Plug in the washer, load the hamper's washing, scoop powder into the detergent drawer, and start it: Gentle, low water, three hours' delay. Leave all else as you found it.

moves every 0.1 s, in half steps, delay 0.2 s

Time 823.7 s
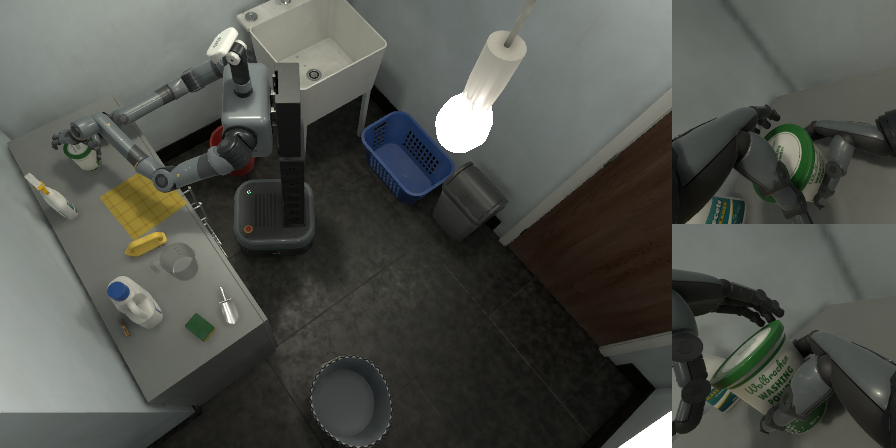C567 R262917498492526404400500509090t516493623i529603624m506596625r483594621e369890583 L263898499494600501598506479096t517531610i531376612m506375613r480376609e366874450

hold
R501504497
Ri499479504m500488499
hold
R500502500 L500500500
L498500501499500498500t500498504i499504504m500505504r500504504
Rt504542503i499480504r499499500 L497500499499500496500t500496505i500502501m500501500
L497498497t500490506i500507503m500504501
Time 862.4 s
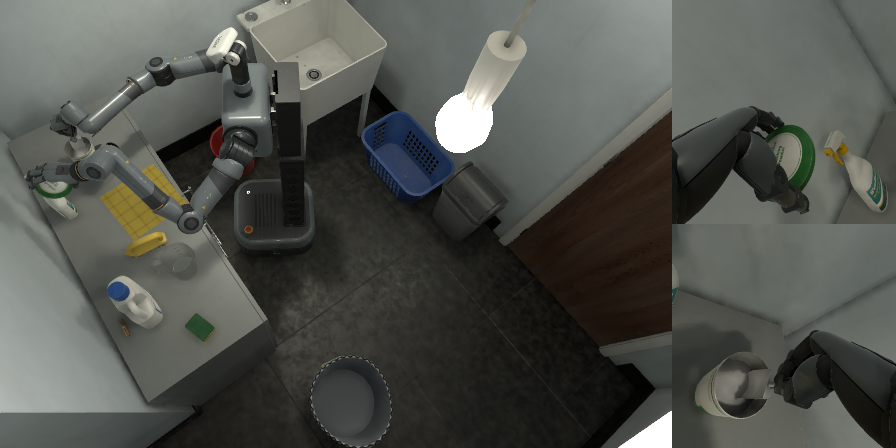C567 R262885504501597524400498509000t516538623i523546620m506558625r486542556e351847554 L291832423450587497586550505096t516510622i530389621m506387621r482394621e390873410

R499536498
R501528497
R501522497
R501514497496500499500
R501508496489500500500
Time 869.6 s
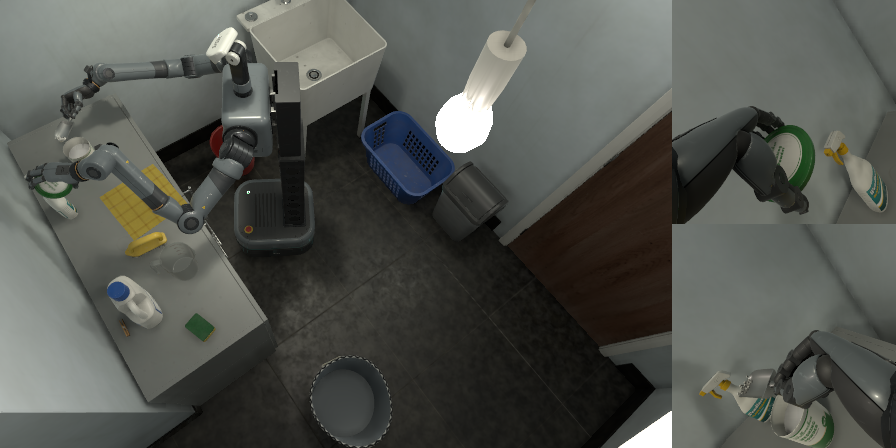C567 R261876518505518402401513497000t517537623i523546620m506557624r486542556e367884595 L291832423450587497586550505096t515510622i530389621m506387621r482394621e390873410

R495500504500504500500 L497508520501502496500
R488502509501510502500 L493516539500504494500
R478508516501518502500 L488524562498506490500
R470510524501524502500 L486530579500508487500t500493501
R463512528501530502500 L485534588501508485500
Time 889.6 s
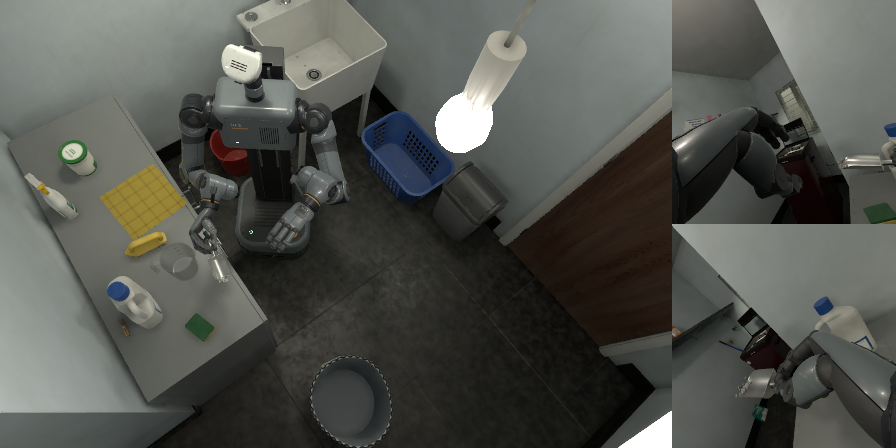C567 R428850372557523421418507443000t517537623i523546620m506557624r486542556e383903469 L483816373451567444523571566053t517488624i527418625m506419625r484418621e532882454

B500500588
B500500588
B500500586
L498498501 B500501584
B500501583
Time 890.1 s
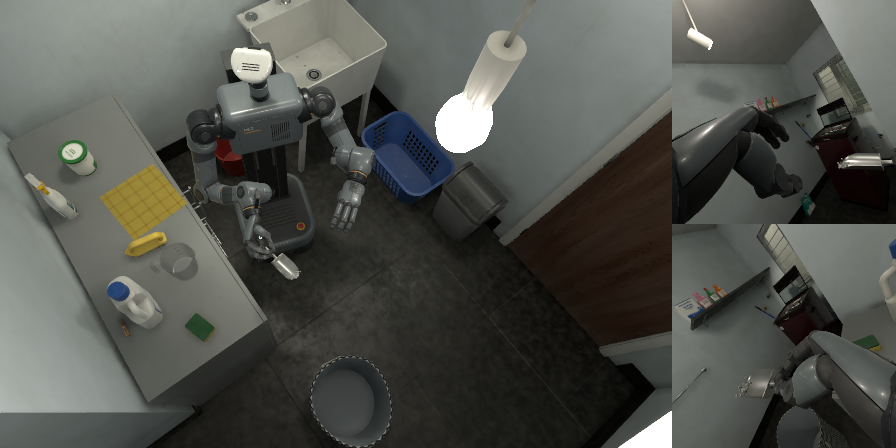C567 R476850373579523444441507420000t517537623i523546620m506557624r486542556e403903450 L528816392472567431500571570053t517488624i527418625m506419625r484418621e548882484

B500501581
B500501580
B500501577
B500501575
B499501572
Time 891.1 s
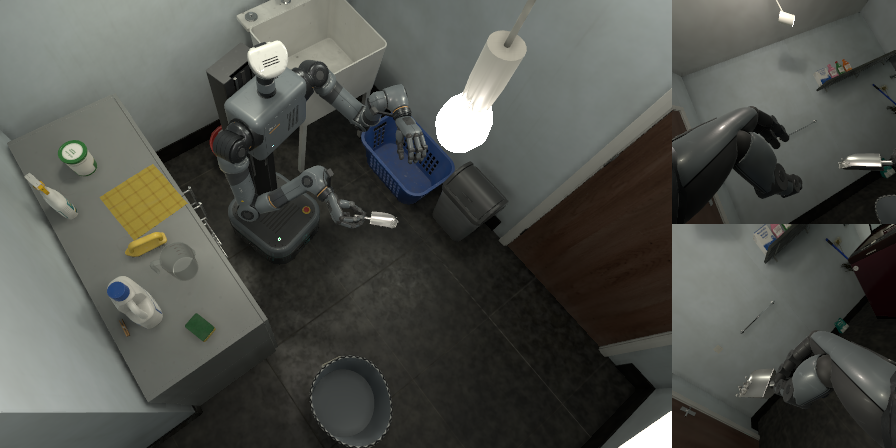C567 R550850411597523495493507400000t517537623i523546620m506557624r486542556e446903437 L583816455513567427463572559053t517488624i527418625m506419625r484418621e551882542

R497498499 B500501555
B499501550
B499501547
L497500499 B500501544
B500501541
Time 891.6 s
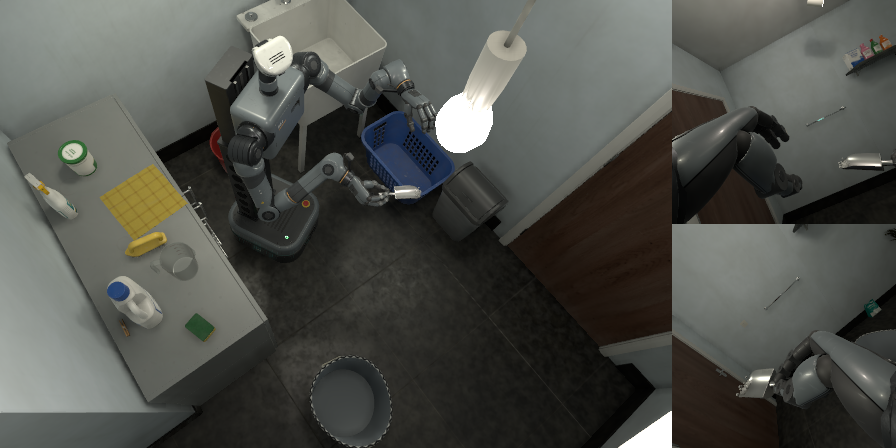C567 R570850434596523515514507401000t517537623i523546620m506557624r486542556e462903438 L594816483528567431451571550053t517488624i527418625m506419625r484418621e544882562

B499501536
R499500498 B499501532
L497498499 B500501529
B500501525
B500501520
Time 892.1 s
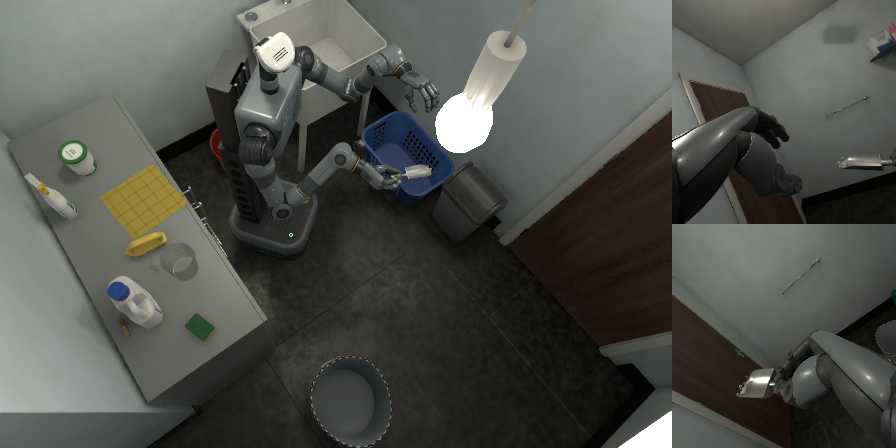C567 R581850453593523529528507404000t517537623i523546620m506557624r486542556e473903440 L597816505538567436444572542053t517488624i527418625m506419625r484418621e538882574

L501500497 B500501516
R497500499 L499500496500502500500 B500501513
B499501508
B499501504
B501501501
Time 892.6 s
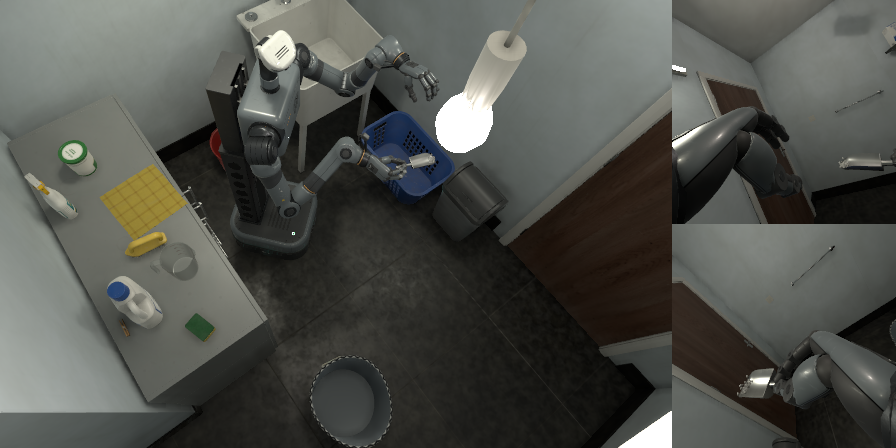C567 R585850460591523534534507406000t517537623i523546620m506557624r486542556e477903442 L598816513541567438442571540053t517488624i527418625m506419625r484418621e534882579

R499500498 B504501499
B509501495
B514501491
B518501486
B522500482
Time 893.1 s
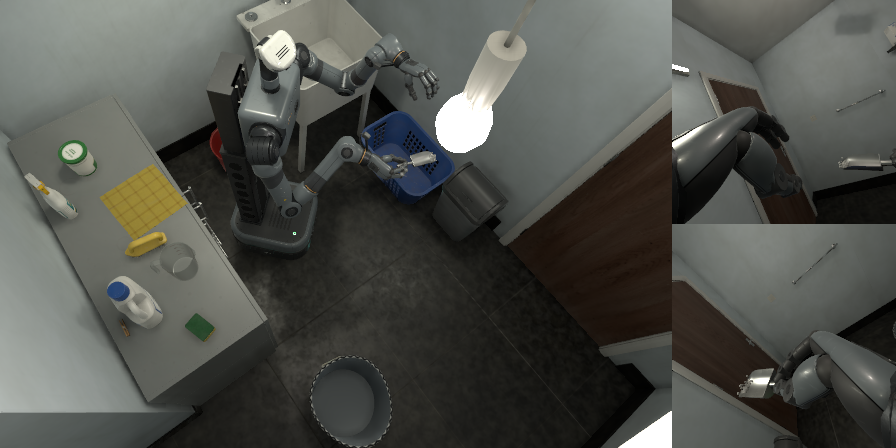C567 R587850461591523535535507406000t517537623i523546620m506557624r486542556e481903441 L600816514541567438442572539053t517488624i527418625m506419625r484418621e537882579

B526500478
L501500497 B531499475
B535499471
B539498470
B543498470
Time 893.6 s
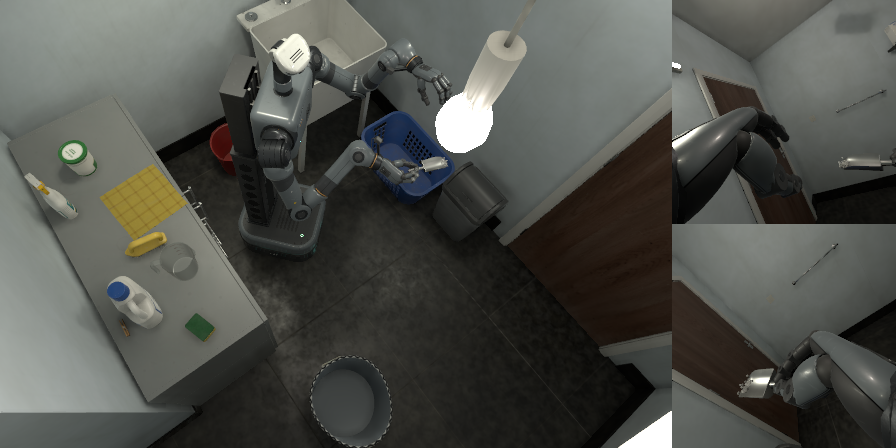C567 R598850453592523532531507405000t517537623i523546620m506557624r486542556e492903437 L613816506539567437443572541053t517488624i527418625m506419625r484418621e554882572

R501500497 B547497469
B550497469
B553497469
B557497471
B560496470
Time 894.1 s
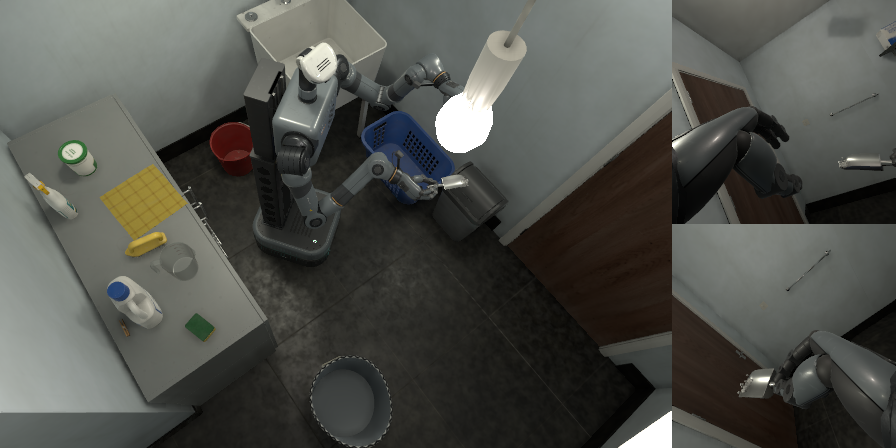C567 R616850435594523524523507403000t517537623i523546620m506557624r486542556e509903427 L636816486533567434447572546053t517488624i527418625m506419625r484418621e584882557

B562496470
B565496471
B567496473
B569496472
B571496472
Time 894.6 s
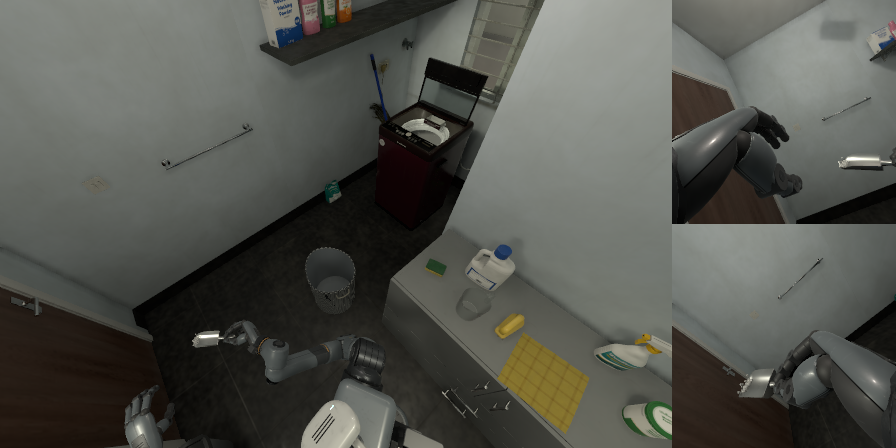C552 R377742322404523484485507599000t517537623i523546620m506557624r486542556e484795320 L354708272472567569549571450053t517488624i527418625m506419625r484418621e399774198

B573496472
B573497472
B574497472
B575497470
B576496468
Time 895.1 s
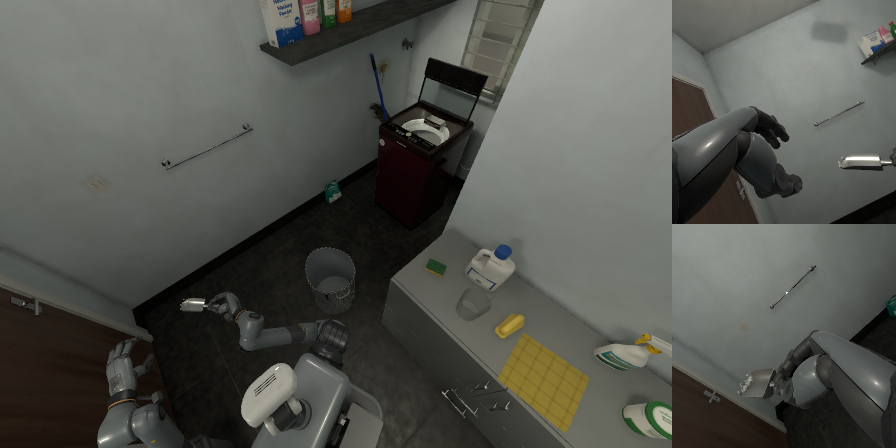C552 R353742353403523495497507600000t517537623i523546620m506557624r486542556e459795339 L324708306481567571543571445053t517488624i527418625m506419625r484418621e360774227

B576497469
B576497470
B576497471
B575497470
B574497472
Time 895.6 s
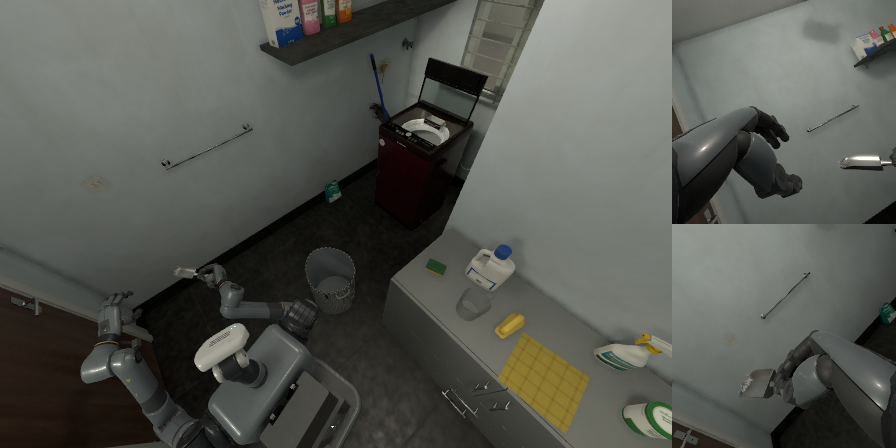C552 R332742389403523508510507599000t517537623i523546620m506557624r486542556e436795362 L297708347490567573535571440053t517488624i527418625m506419625r484418621e323774264

B573498472
B572498473
B570498473
B568498473
B566499475
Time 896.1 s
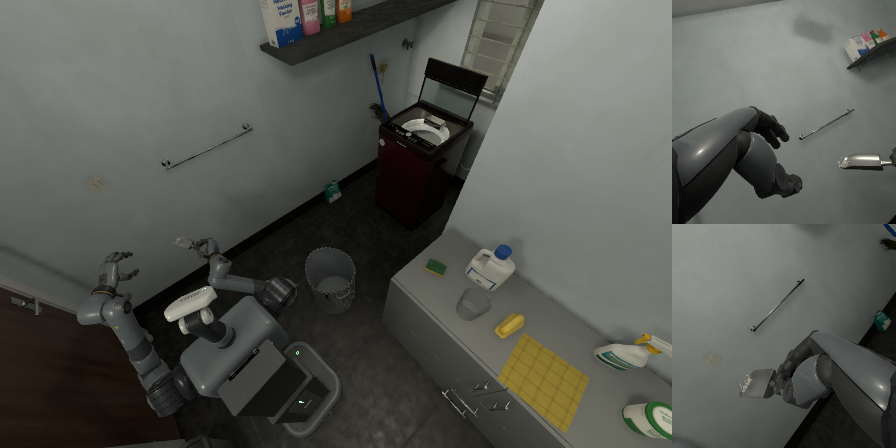C552 R316742426405523519522507597000t517537623i523546620m506557624r486542556e416795386 L277708388499567574528571436053t517488624i527418625m506419625r484418621e292774302

B564499476
B561499476
B558499476
B556499478
B553499479
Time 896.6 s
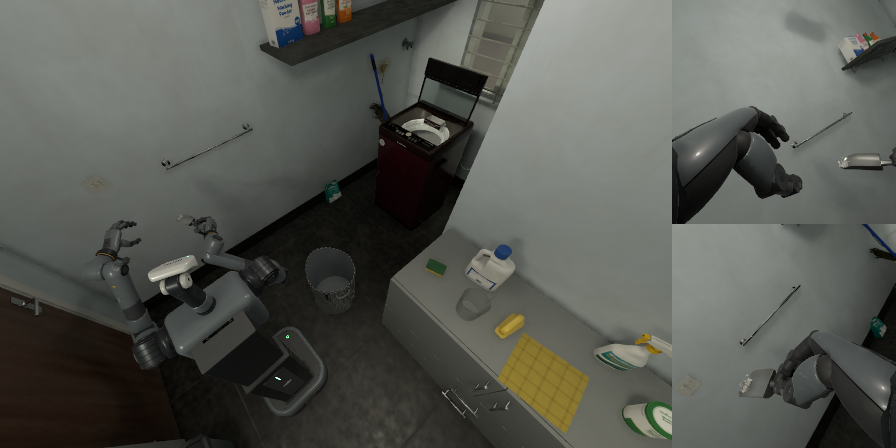C552 R306742459407523529532507595000t517537623i523546620m506557624r486542556e401795409 L262708426507567574521571433053t517488624i527418625m506419625r484418621e270774338

B549499480
B545500482
R501498496 L501498496 B541500483
R501498496 B538500484
B534500484
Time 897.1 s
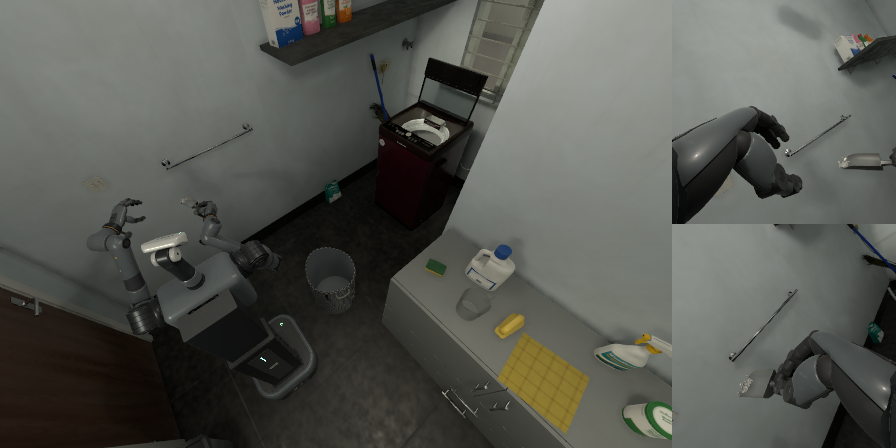C552 R300742486410523536539507592000t517537623i523546620m506557624r486542556e391795428 L254708456512567573516571432053t517488624i527418625m506419625r484418621e255774367

B530500487
B526500488
B522500490
B517500492
B512500494
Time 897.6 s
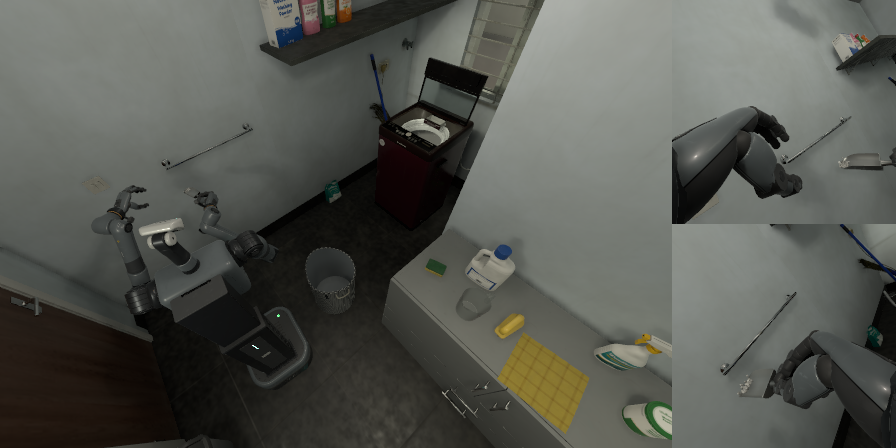C552 R298742503412523541543507590000t517537623i523546620m506557624r486542556e386795439 L250708475516567572512571431053t517488624i527418625m506419625r484418621e247774384

B508500495
hold
hold
hold
hold
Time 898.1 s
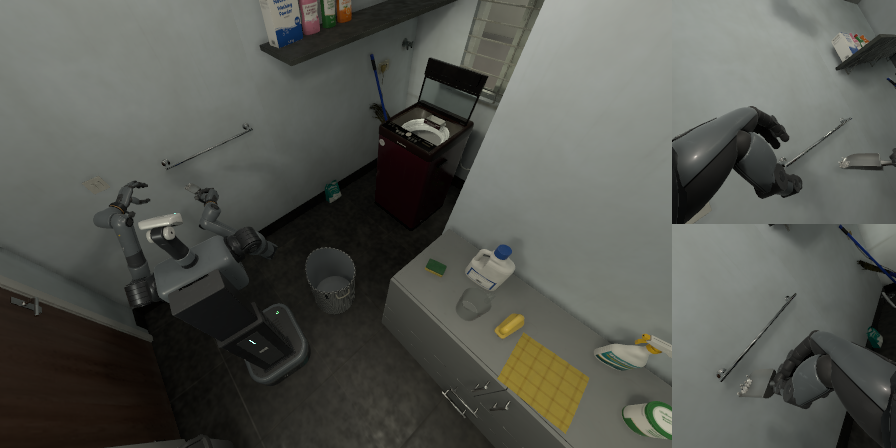C552 R297742507412523542545507589000t517537623i523546620m506557624r486542556e385795442 L249708480517567572511571431053t517488624i527418625m506419625r484418621e245774389

hold
hold
L504508492496506495500
L510520486492514490500
L515546489494524489500
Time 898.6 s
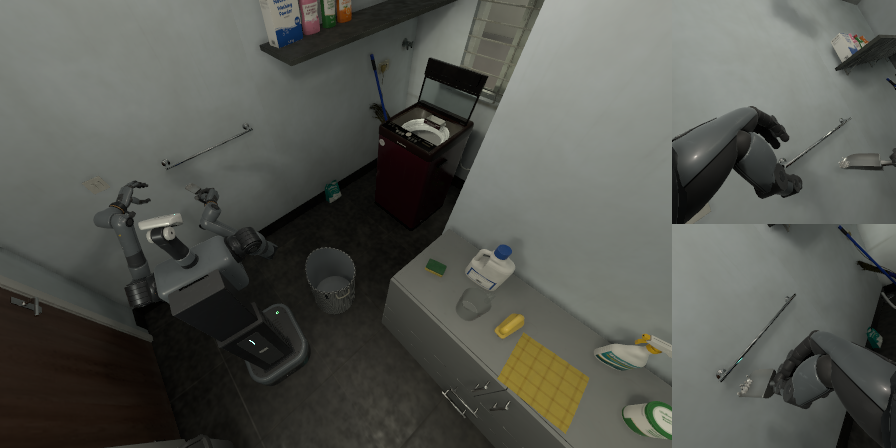C552 R297742507412523542545507589000t517537623i523546620m506557624r486542556e385795442 L249708480518567572511571431053t517488624i527418625m506419625r484418621e245774389

L522570497498528488500
L538580513501522489500
L558576529501512491500
L574556534496506495500
L584532531488502496500e533512518
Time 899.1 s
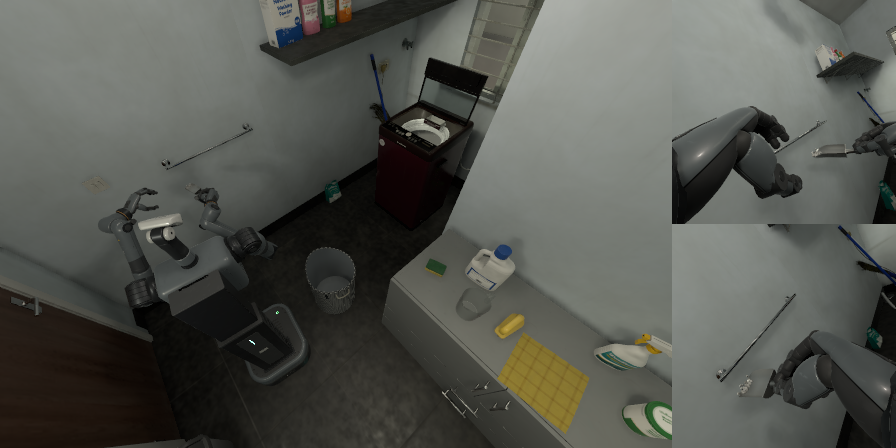C552 R297742507412523542545507589000t517537623i523546620m506557624r486542556e385795442 L257724480537566565504569427053t517488624i527418625m506419625r484418621e253784382

L577512523485502494500
L563502517487502492500
L533498510492502494500
L511498503
hold
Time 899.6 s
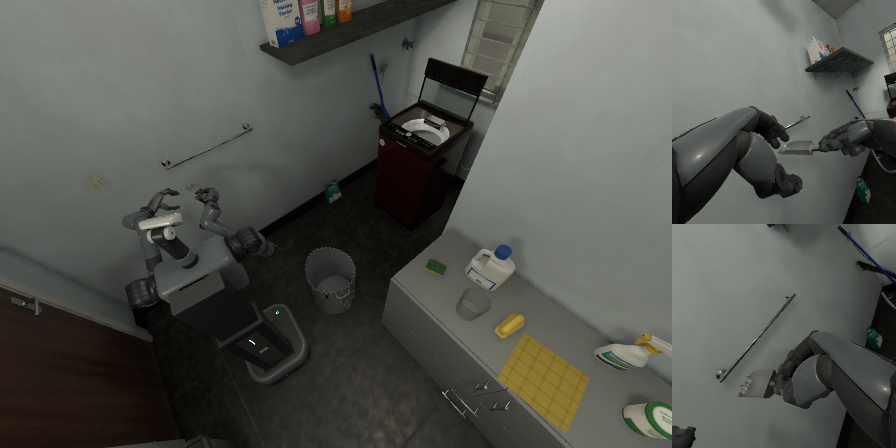C552 R297742507412523542545507589000t517537623i523546620m506557624r486542556e385795442 L276730487543570557506561421053t517488624i527418625m506419625r484418621e259784388

hold
hold
hold
L498500501
L497500499
hold
